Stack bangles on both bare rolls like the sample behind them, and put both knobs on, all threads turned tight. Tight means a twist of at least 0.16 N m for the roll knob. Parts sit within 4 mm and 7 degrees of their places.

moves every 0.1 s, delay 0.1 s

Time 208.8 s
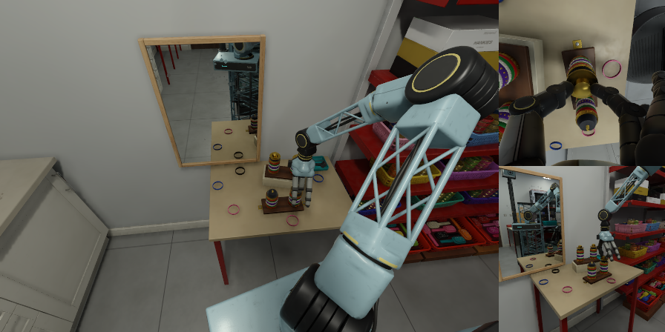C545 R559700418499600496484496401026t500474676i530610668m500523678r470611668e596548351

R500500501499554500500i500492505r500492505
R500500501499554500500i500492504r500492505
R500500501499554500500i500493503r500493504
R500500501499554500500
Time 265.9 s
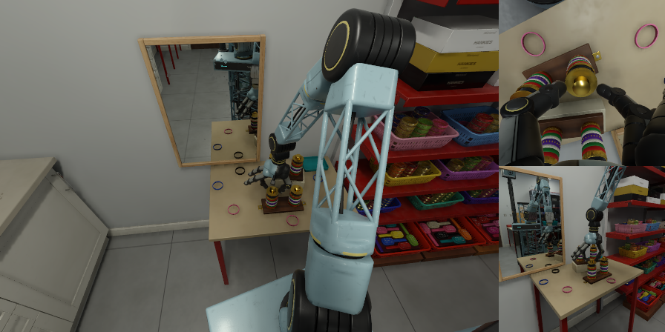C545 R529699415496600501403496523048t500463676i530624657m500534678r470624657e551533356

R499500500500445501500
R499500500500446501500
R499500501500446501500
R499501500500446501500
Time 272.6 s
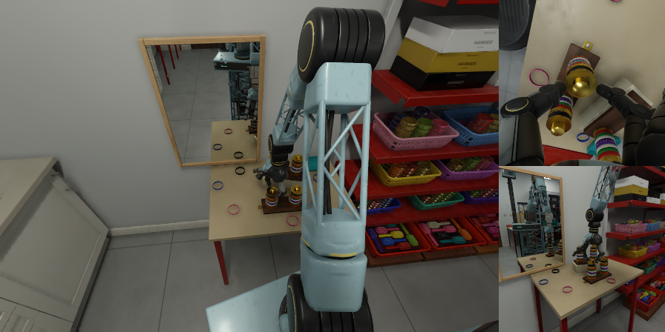C545 R529700414498600504444495582048t500463676i530624657m500534678r470624657e540532355

R500500501499444501500
R500501501499443501500
R500501500500443501500
R499500500500445501500
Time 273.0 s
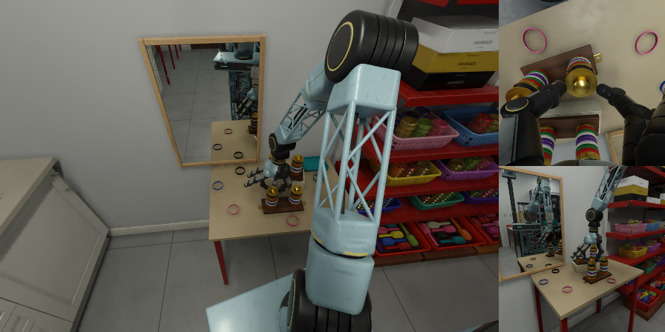C545 R529700415495600500401495514048t500463676i530624657m500534678r470624657e555535356

R499500500500446501500
R499500501500446501500
R499500500500446501500
R499500500500446501500
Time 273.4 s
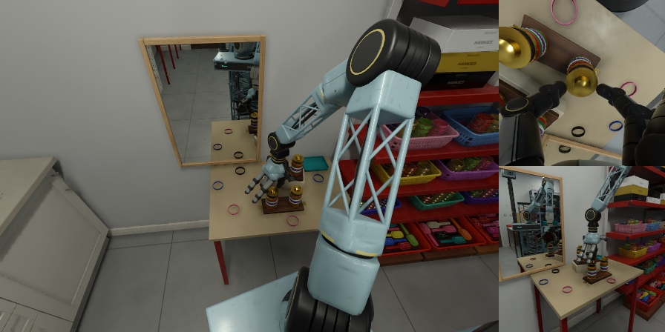C545 R529700415496600497421495439048t500463676i530624657m500534678r470624657e567539358

R499500500500446500500t500501500
R500500500501446500500t500504500m500497500
R499500499500447501500t500508500m500493500
R499500499500458501500t500511500m500490500e520513503
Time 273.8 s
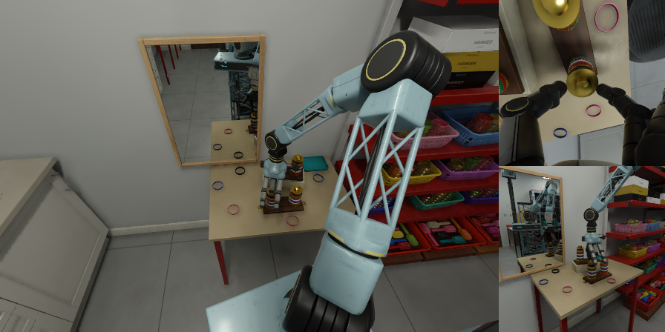C545 R528700415500600495488495401046t500464676i530624657m500534678r470624657e577545360

R500500500500478500500t500512500m500489500
Rt500504500m500497500
R499500500500500500500t500502498i500498502m500495498r500498502
Rt500507497i500494505m500486495r500494505
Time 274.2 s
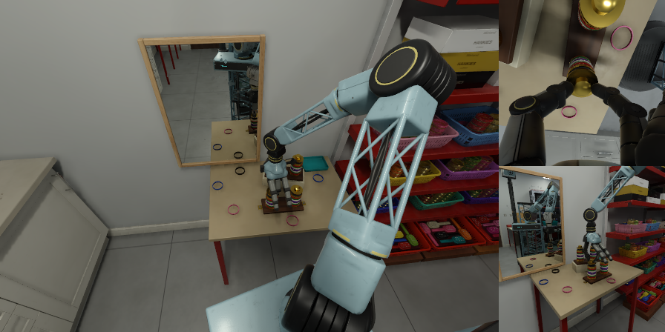C545 R528700415501600495527495404027t500475676i530624657m500525678r470624657e582548361

Rt500513495i500493506m500477491r500493506
R500500500500510500500t500513495i500492506m500477491r500492506
R500500501500530500500t500515495i500492506m500475490r500492506
R500500501500546499500i500492506r500492506
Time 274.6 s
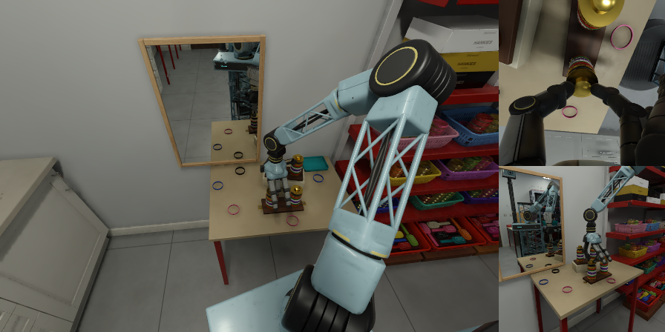C545 R528700415501600495522495403024t500476675i530618663m500524677r470618662e582548361

R500500501500553499500i500492505r500492505
R500500500500554500500i500492505r500492505
R500500500500554500500i500492505r500492505
R500500500499555500500i500492505r500492505
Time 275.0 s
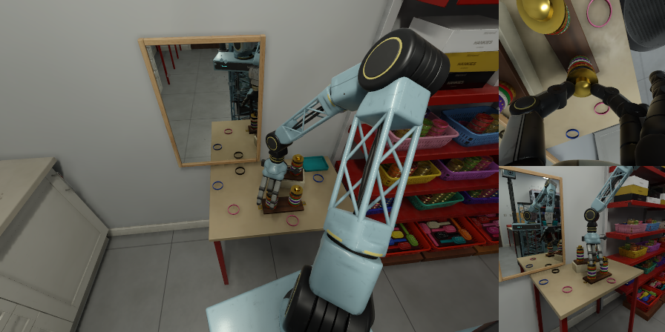C545 R529700415498600496453495412024t500477675i530608669m500523677r470608669e573542359

R500500500499555500500i500492504r500492504
R500500500500555499500i500493504r500493504
R500500500500555499500
R500500500500556500500i500496502r500496502
